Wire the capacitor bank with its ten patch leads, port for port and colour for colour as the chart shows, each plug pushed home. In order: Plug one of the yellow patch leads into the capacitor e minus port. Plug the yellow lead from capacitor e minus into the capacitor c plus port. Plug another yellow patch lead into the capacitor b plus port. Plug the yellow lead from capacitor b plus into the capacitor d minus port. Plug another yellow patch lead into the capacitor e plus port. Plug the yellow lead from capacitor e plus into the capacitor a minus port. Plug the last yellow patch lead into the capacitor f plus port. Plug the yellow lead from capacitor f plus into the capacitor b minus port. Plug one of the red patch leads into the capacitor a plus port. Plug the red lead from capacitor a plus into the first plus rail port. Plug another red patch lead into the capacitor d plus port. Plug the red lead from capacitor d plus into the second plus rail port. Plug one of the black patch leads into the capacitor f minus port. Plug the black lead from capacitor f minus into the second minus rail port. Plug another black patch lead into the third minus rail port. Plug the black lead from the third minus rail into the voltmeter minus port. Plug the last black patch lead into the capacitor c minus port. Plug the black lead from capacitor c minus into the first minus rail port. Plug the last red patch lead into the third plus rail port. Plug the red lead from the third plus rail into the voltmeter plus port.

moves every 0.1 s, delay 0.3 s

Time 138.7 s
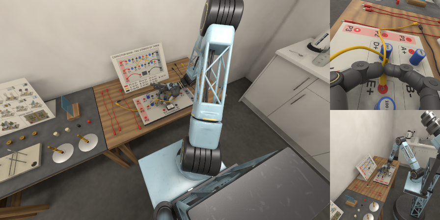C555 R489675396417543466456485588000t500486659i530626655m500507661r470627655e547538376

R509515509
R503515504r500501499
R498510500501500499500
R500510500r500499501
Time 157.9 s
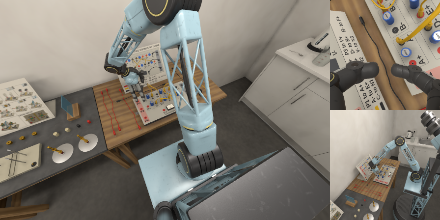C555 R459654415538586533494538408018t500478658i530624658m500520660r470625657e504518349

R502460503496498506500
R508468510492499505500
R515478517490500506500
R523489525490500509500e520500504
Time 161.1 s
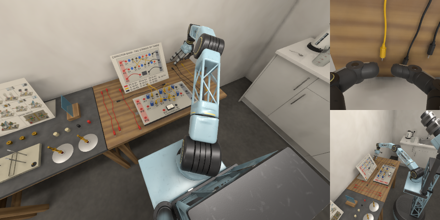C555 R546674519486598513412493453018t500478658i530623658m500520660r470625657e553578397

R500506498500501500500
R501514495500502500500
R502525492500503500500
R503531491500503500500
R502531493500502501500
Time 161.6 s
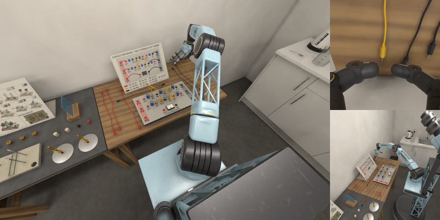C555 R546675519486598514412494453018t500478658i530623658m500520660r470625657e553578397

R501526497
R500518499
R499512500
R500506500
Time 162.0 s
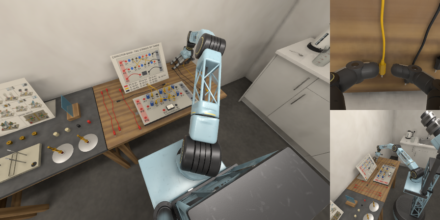C556 R547688515485598514410493457018t500478658i530623658m500520660r470625657e555580397

hold
R499504499
Rt500497501i500501499m500499499
R499504499t500499500i500499500m500495498r500498502
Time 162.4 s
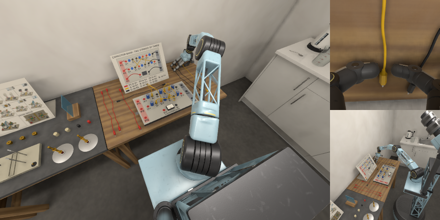C555 R547691516486598515410493457017t500479657i530623658m500520660r470625657e555581398

R499505499t500502499i500496503m500492496r500493506
R499506499t500503499i500493506m500492496r500493506
R499506499t500499503i500508493m500504502r500502498
Rt500498504i500506494r500504496
Rt500497505i500506494r500505495
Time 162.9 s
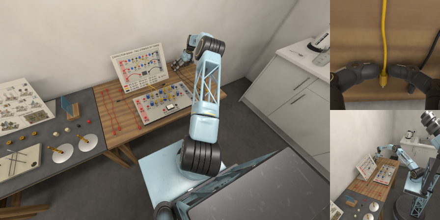C555 R547692515486598515410493457011t500480655i530619662m500514658r470621660e555581398

Rt500496505
R499506499500500500500t500495505i500501499r500502499
Rt500494505m500502501
Rt500494505m500502501
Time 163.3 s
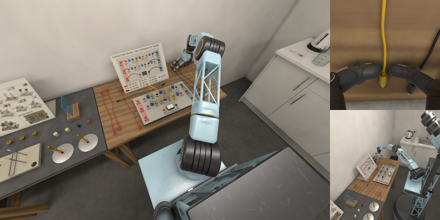C555 R547692516486598515410493457013t500481656i530624657m500518659r470624657e555581398

R500501501500500500500t500494505m500502501
Rt500493506
hold
Rt500494504m500499500
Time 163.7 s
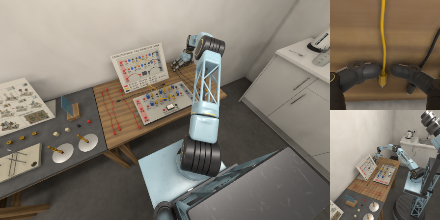C555 R547691515486598515410494457016t500480657i530624657m500520660r470625657e555580398

R501503500
R501504500
R502508499499500501500
R502510499
R502510498499500501500
hold
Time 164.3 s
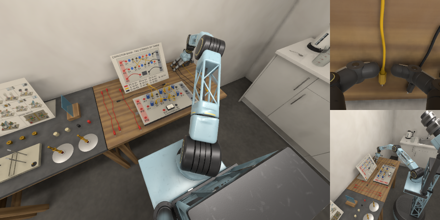C555 R547691516486598515410494457017t500479658i530624657m500519660r470625657e555580398

R501509498t500493504
hold
Rt500499502m500497500
Rt500503501m500495500
Rm500495500
Rt500503501m500495500
Rm500495500
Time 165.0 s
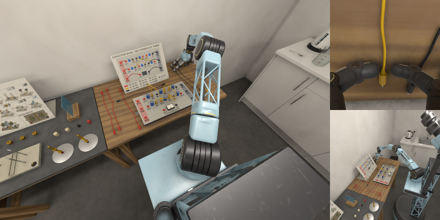C555 R547691516486598515410494457016t500479657i530624657m500519660r470625657e555581398

Rt500502502
Rt500502502m500496501
R499508498499500501500t500502502m500496501
Rt500503502m500496501
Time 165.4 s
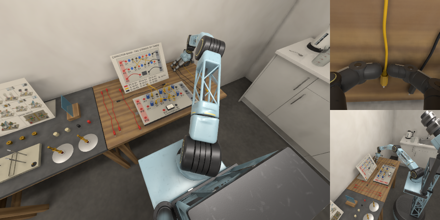C555 R547692516486598515410494457005t500483656i530624657m500512659r470625657e555581398

Rm500496501
R498508499t500503502m500495501
Rt500498501m500495500
Rt500503499i500498502m500493496r500498501
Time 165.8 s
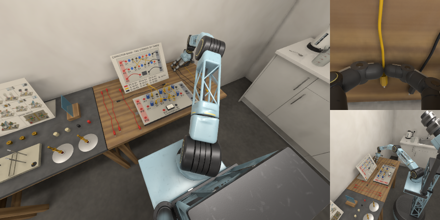C555 R548692516486598515410494457000t500486656i530624657m500508660r470625657e555581398

Rt500509495i500495504m500484490r500495504
Rt500515492i500493506m500477483r500493506
Rt500515492i500492506r500492506
R498505499i500492506r500492506
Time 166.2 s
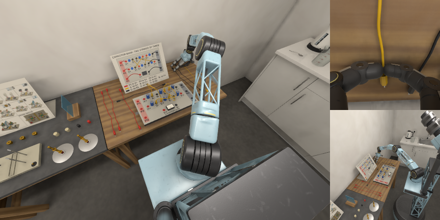C555 R547692516486598515410493457000t500485657i530624658m500507660r470623658e555581398

R498499499i500492506m500477484r500492506
R499490498i500492505r500492505
R501476498i500492505r500492505
R502468497t500513493i500492505m500479486r500492505
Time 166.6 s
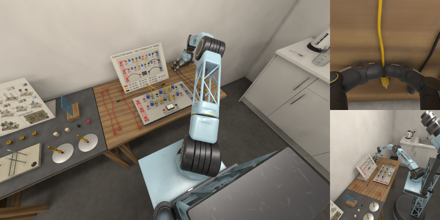C555 R547692515485598514410493457000t500486656i530616663m500506659r470616664e555581398

R501470497t500510495i500492505m500484490r500492505
R500481498t500507497i500492505m500488493r500492505
R500491500i500492504m500487492r500491504
Ri500492504r500492504
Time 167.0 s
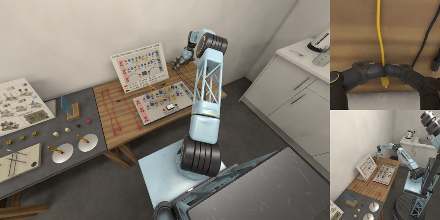C555 R548683514485598514410493457000t500487657i530608669m500506660r470608669e556576396

Ri500493503r500494503
Rt500508496
Ri500511494r500513493
Ri500515492r500515492
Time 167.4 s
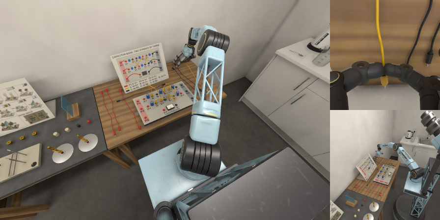C555 R548679514485598514410493457000t500487658i530598674m500507661r470597675e556573395

Ri500515492r500515492
Ri500514491r500514490
Ri500514490r500514490
Ri500512491r500512490
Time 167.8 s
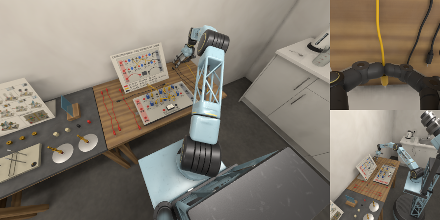C555 R548679514485598514410493457000t500487658i530604671m500507661r470604671e556573395

Ri500509493r500509492
Ri500506495r500505495
Rr500505495
Rr500505495
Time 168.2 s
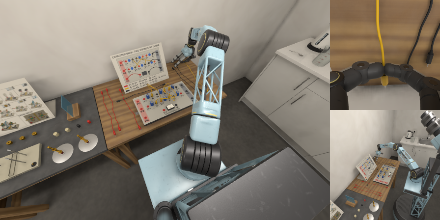C555 R548679514485598514410493457000t500487658i530620660m500507661r470622659e556573395

Rr500505495
Rr500505495
hold
R501498498499501500500r500505495
R504494493498503499500
R508487487497506498500
R511479478494509498500r500505495
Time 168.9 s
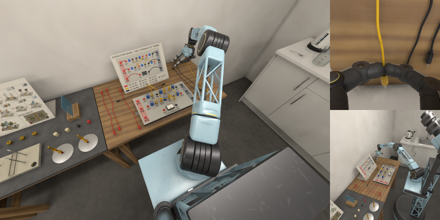C555 R548678514485598514410492457000t500487658i530626656m500507661r470623659e556573395

R511471468489513497500
R508465457484516496500r500505495
R502461449481517495500
R497461444478518496500
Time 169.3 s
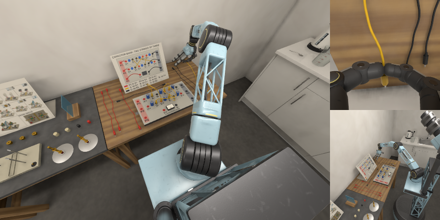C555 R551672507489599509406492467000t500487658i530626656m500507661r470624658e555567392

R493463442475518497500
R488467441473518499500
R484470440472518501500
R481473439471517503500
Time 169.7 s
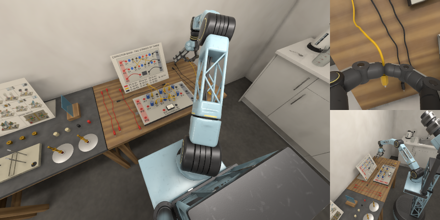C555 R551655482493598481400493497000t500487658i530626656m500507661r470625656e550552385

R479479438470517505500
R477486438469517506500
R477495439469516508500
R477508444470515510500
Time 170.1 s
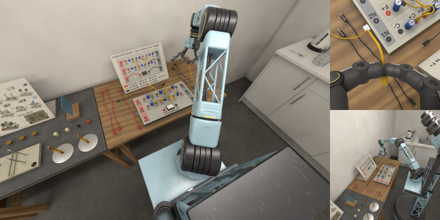C555 R545644460484587453403493522000t500487658i530626656m500507661r470625656e549548382

R479522452472514510500
R483536463476512509500
R489545475480508507500
R494547486485505505500e507541522
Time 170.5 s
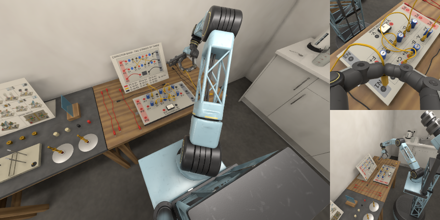C555 R535644435462560429411497545000t500487658i530626656m500507661r470625656e552547381

R497543494491503503500e504536519
R499531497495502502500e503527513
R500519498497501501500
R500509499
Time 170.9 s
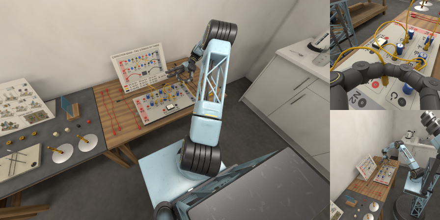C556 R530663425450536421416502555000t500487658i530626656m500507661r470625656e557564390

hold
hold
hold
R503499495
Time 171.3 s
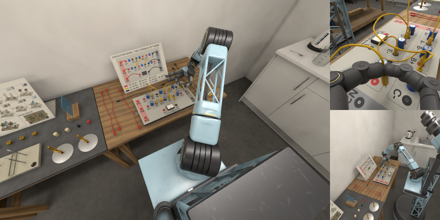C556 R530668425449533421417503555000t500487658i530626656m500507661r470625656e558569392

R506498489501500499500
R509498484
R508501483
R504505488
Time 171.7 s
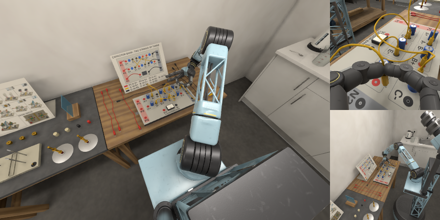C556 R531668423449534421417503555000t500487658i530626656m500507661r470625656e558567391

R500508493
hold
R499502499
hold
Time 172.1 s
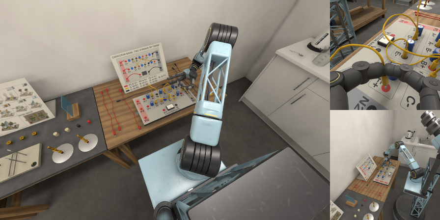C555 R533669418449535421417503556000t500487658i530626656m500507661r470625656e559564390

hold
hold
R499503499
R498506498
R498507497
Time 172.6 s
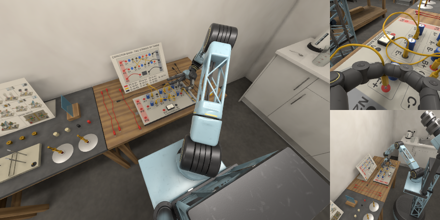C555 R533670417449535421417503555000t500487658i530626656m500507661r470625656e559564390

R498507497
R499507497
R499507498501500500500r500503497
R500505502504500500500r500505495
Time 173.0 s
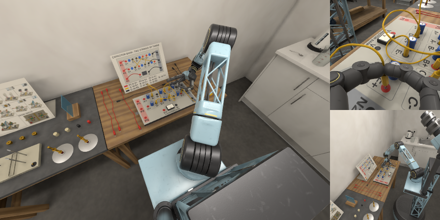C555 R532672416449535421417503555000t500487658i530626656m500507661r470626656e559565390

R501504505507500500500r500505495
R501504506509500499500
R501505505509500499500r500499501
R500506505509500500500r500496504
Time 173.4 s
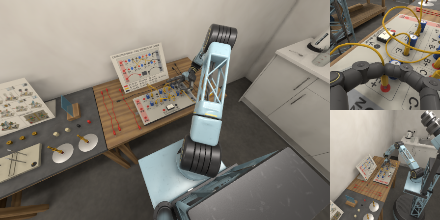C555 R532674417449537423417501556000t500487658i530626656m500507661r470629653e560565390

R500507505509500500500
R501510504
R501513503
R500511500
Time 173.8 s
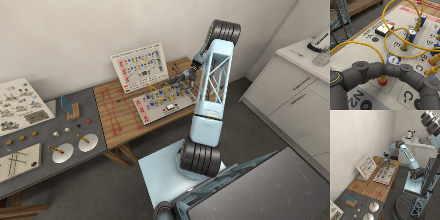C555 R532674418449547428417495555000t500486658i530626656m500507661r470629653e560560388

R498508498
R500508498
R501508499
R500508501
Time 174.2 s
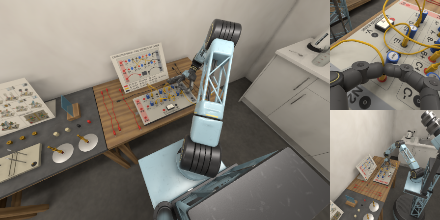C555 R532676419449549429417493555000t500486658i530626656m500507660r470627654e560560388

R498508502
hold
R500508500r500499501
hold
